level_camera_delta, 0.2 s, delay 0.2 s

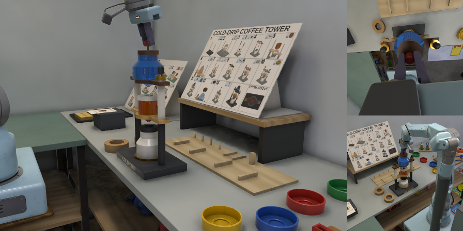R -76 -18 901, 23 96 16, 59 -1 -81, 17. Camera 1146, 0 21 98, 100 0 0

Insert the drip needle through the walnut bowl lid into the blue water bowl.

R500505500500500500494
